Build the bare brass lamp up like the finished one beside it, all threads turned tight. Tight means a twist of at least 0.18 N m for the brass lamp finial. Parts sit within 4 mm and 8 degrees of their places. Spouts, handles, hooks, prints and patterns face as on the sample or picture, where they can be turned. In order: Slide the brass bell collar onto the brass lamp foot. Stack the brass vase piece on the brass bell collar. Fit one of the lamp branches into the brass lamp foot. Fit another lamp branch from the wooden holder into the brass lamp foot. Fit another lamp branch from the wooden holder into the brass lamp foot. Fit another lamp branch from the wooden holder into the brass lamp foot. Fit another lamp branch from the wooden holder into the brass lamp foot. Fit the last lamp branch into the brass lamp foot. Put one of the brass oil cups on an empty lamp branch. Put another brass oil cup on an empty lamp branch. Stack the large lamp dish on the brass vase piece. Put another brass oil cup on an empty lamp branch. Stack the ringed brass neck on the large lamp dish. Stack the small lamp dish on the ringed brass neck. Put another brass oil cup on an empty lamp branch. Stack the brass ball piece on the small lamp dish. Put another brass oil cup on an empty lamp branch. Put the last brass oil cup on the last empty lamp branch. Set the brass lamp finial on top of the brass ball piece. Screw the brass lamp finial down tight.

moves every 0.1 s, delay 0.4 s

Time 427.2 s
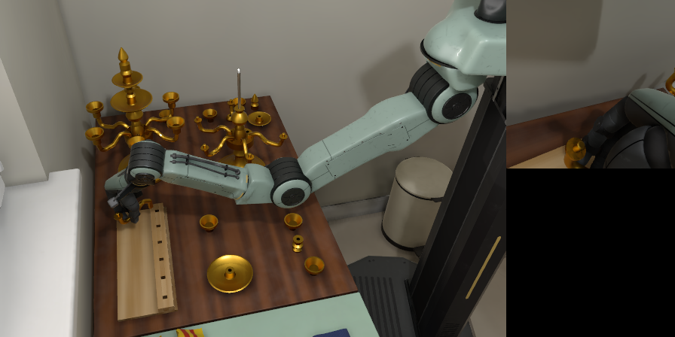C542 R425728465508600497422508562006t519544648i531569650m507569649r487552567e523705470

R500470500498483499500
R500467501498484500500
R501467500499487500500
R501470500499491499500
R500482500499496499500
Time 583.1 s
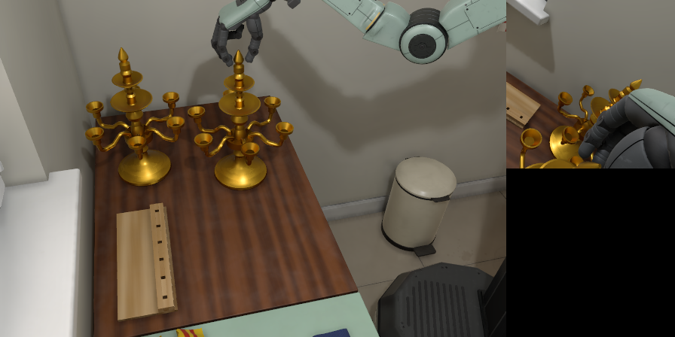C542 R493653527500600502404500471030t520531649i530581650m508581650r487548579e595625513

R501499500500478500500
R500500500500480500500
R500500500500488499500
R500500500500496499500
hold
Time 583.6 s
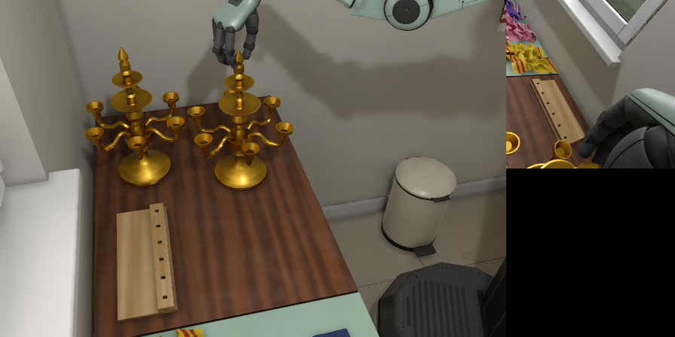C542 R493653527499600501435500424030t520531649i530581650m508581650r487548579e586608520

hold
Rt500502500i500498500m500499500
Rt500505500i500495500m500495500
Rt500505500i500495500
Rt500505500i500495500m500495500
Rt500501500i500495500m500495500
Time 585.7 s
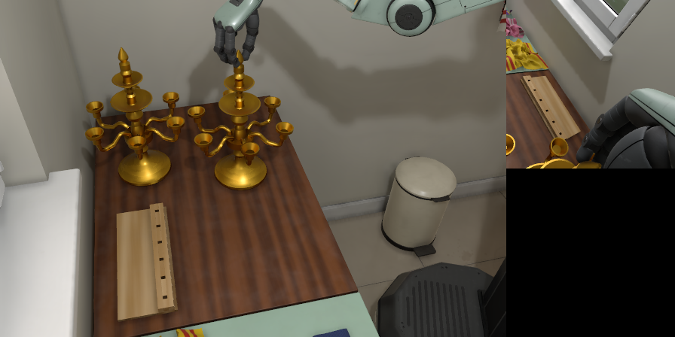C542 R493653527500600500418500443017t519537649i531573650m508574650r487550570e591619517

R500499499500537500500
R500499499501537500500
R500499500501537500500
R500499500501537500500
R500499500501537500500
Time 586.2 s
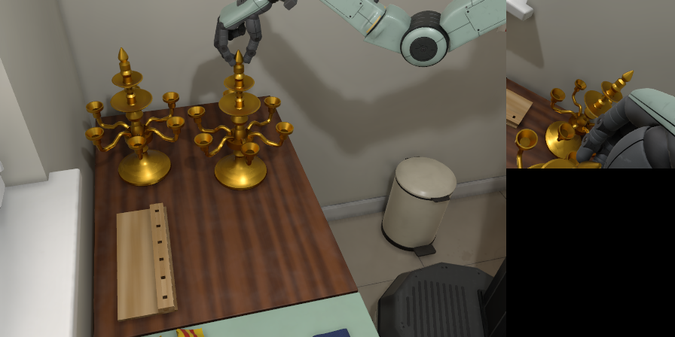C542 R493653527500600499401500510016t519538648i531573650m508574650r487551568e598631506

R500499500500538500500
R500499500500539500500
R500499500501538499500
R500499499501536499500
R500499500500535500500
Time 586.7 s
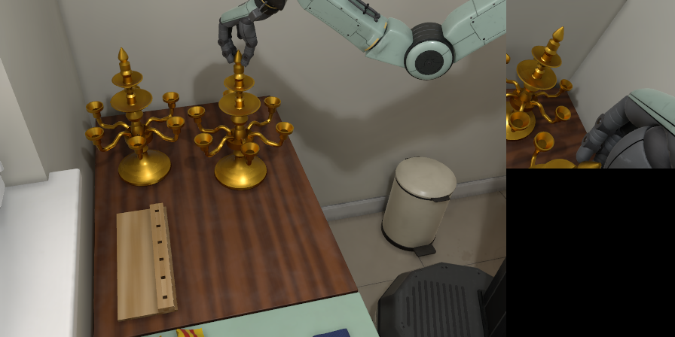C542 R493653527499600500432500574016t520538648i531573650m508574650r487551568e595630496

R500498500500530500500
R500498500500522499500
R500499500500518500500
R500499500500517500500t501512497
R500498500500517500500t501508498i499495499m500496498
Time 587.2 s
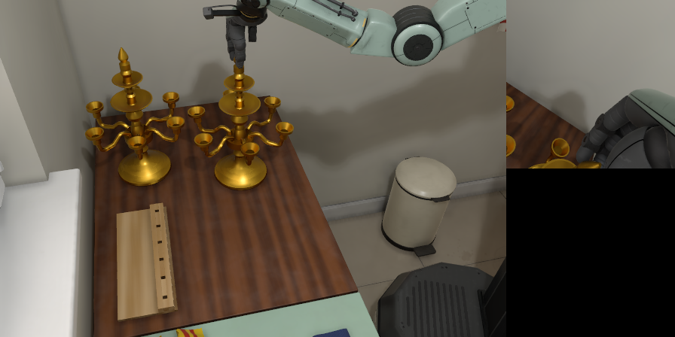C542 R492653527500600500493500600016t520538648i531573650m508574649r487551568e583616491

R500499500500517500500
R501499500500513500500
R501498500500506500500t502509498
hold
hold
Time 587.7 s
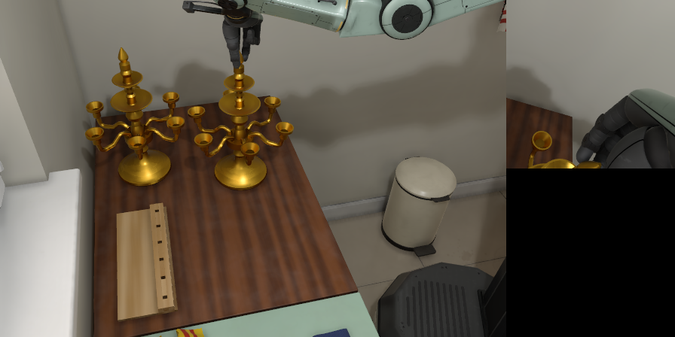C542 R492653527500600501527499596017t519538648i531573650m508574649r487551568e574600490

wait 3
R501498500
hold
hold
Rt501505499i500497499m500498499
R501499500500498500500t500501500i500499500m500499500
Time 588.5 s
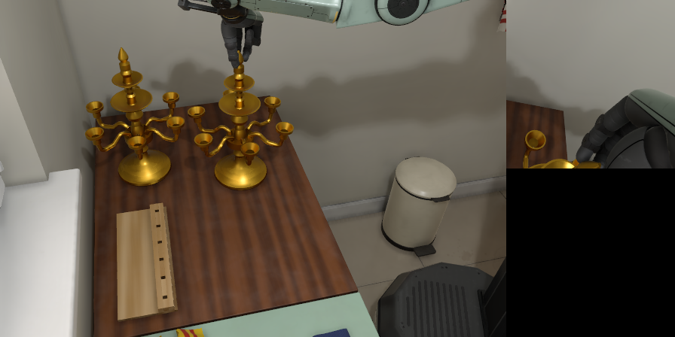C542 R492653527500600501532499595017t520537649i531573650m508574649r487551568e573596491

R501499500500492500500t500499500i500501500m500501500
R501499500500486500500
R501500500500481500500t500499500i500501500m500502500
R501500500500477500500i500501500
R501500500500476500500t500496500i500505500m500505500
R500500500500475500500t500496500i499506500r500498505
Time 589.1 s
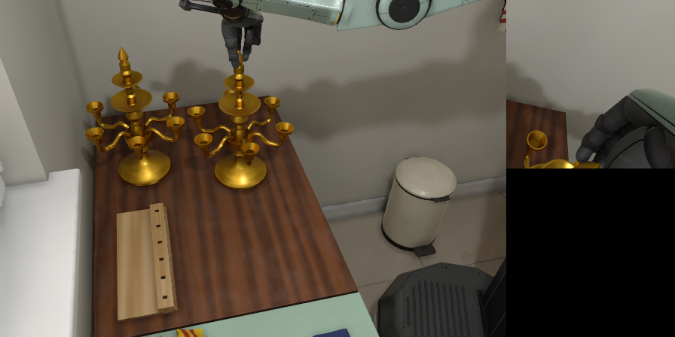C542 R492653527500600501524499597020t520536649i531575650m508574650r487551568e576604490

R500501500500471500500r500497508
R501501500500466500500i500502500r500497508
R501501500500463500500r500499506
R500500500500462500500r500500504
R500500501500462500500
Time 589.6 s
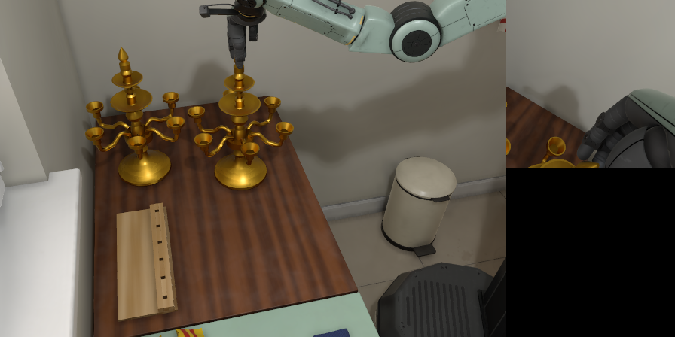C542 R493652527500600500478500598029t520532649i531580650m508580650r487550570e587621492

R500500501499462500500
R500500501499462500500r500500501
R500501501499462500500
R500501500499462500500
R500500500499462500500
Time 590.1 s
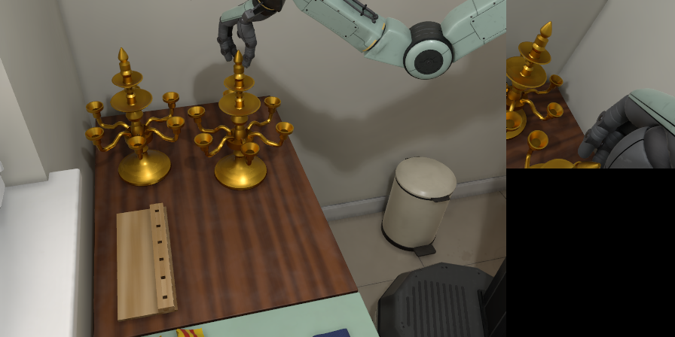C542 R493653527500600501419499559030t520531649i531581650m508580650r487548579e597632499

R500500501499462500500
R500500501499462499500
R500500500499462499500
R499500500499465499500
R500500500499472499500
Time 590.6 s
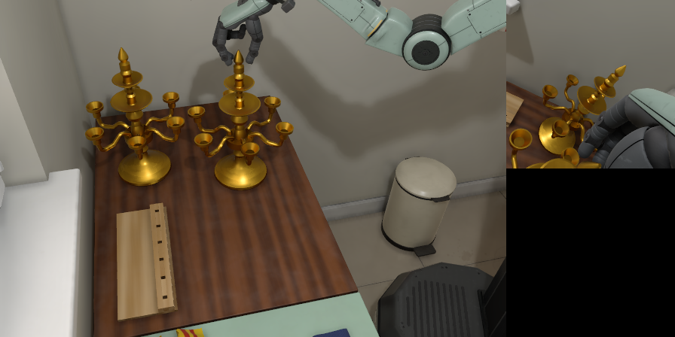C542 R493653527500600502401500489030t520531649i531581650m508580650r487548580e597628510

R501499500499477500500
R501499500499478500500
R500499500499479499500
R500500500500484499500
R500500500500493500500
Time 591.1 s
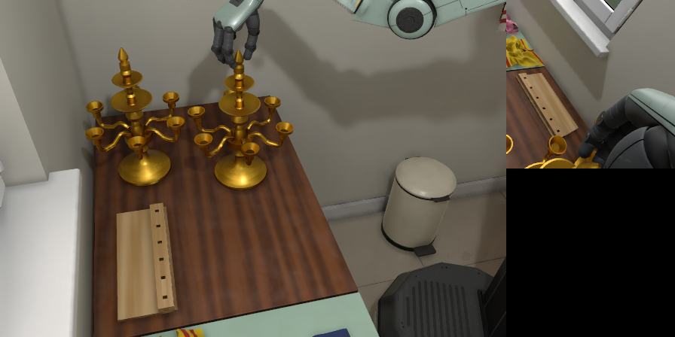C542 R493653527500600501427501432030t520531649i531581650m508580650r487548580e588614519

hold
hold
hold
hold
R499501500
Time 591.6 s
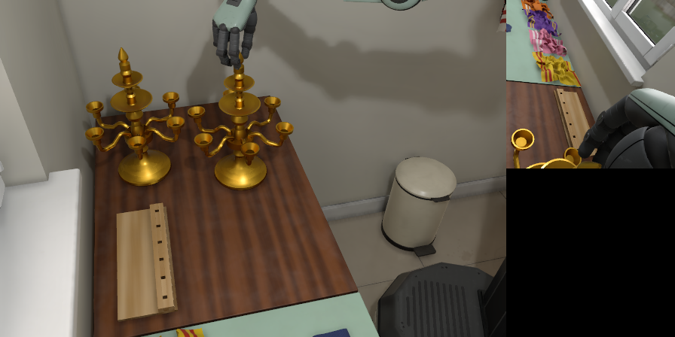C542 R493653527500600500448500415030t520531649i531581650m508580650r487548580e583603522

R499502500
hold
hold
hold
Rt500504500i500495500m501497501
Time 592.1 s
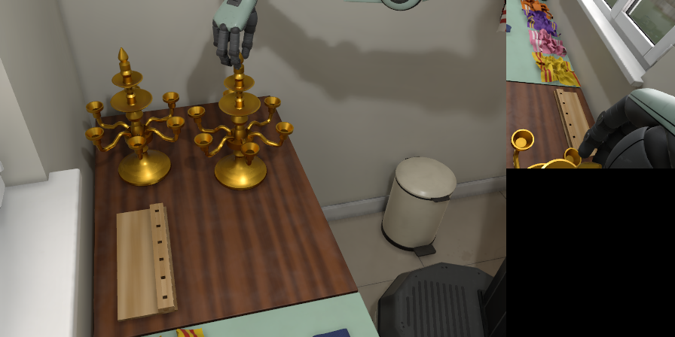C542 R493653527500600500448500415030t520531649i531581650m508580650r487548580e583603522

Rt500506500i500493500m501496501
Ri500493500m500495500
Rt499505500i500493500m500494500
Rt499500500i500493500m500494500
Rt500502499i500497499m500499499
Rt501508498i499497498m500498498r500500499
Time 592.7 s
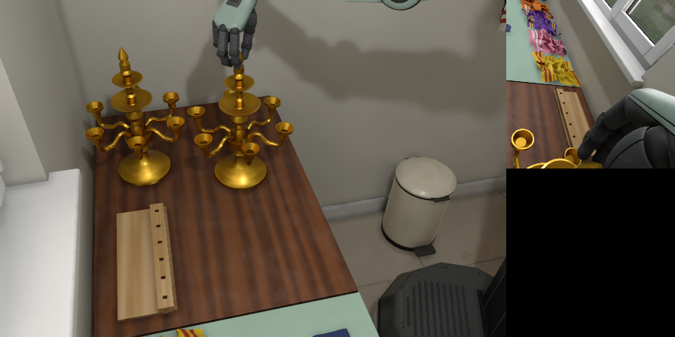C542 R493653527500600500447500415022t520535649i531576650m509577651r487548580e583603522

R500500501t501514496i499496497m499496497r500500496
Ri499495498
Rt501510498i499495499r500500496
R500499500500505500500r500500497
R500499500500514500500r500500497
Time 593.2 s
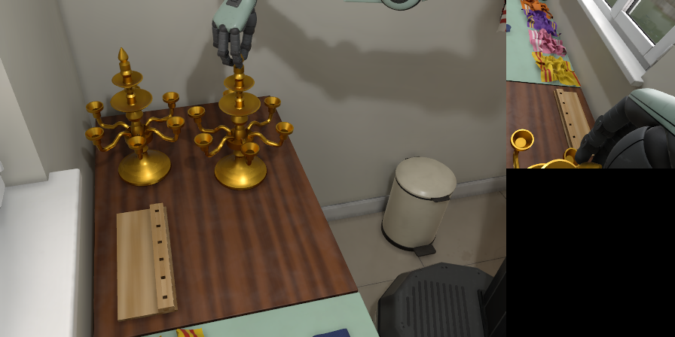C542 R493653527500600500447500415018t520536649i531572650m508574650r487548579e583603522

R500499500500520500500r500501497
R500499499500522501500m500496499r500501497
R500499500500523501500t501511497i498494498r500501497
R500500500500527500500t501512496i498493497m500495498r500501497
R500500500500533500500t502513496
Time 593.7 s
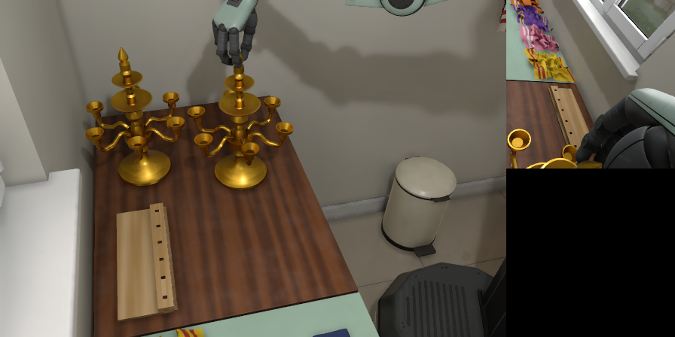C542 R493653527500600500436500423017t520537649i531573650m508574650r487548573e587611520

R500499500500536500500r500501498
R500499500500537500500r500502499
R500499500501537500500
R500499500501537500500
R500499500500537500500
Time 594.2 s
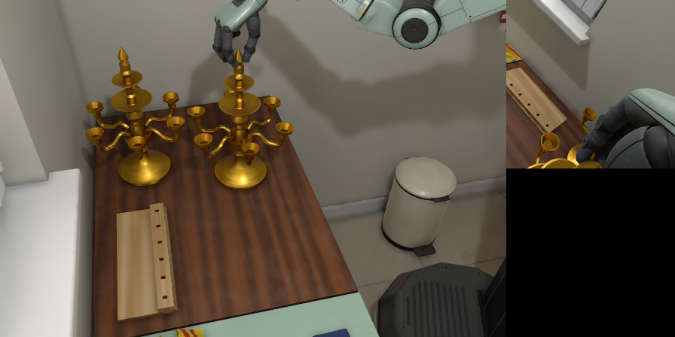C542 R493653527500600500405500468016t519538649i531573650m508574650r487550569e596627512

R500499500500537500500
R500499500501537500500
R500499500501538500500
R500499500500538500500
R500499500500538500500
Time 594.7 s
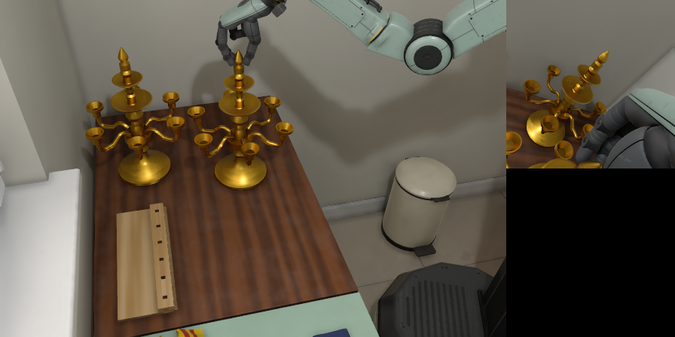C542 R493653527500600500407500538016t520538649i531573650m508574650r487552568e598632501

R500499500501537500500
R500499500501536499500
R501498500500534499500
R501498500500526500500
R501498500500519500500
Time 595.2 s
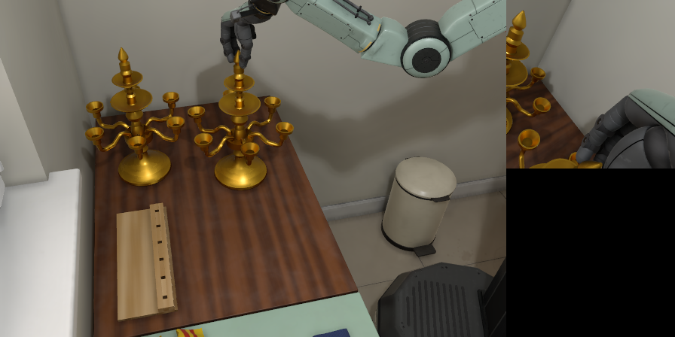C542 R492654527499600500456500590016t519538649i531573650m508574650r487552568e589624492

R501498500500517500500
R500498500500517500500
R500499500500516500500
R501499500500516500500
R501498500500511500500
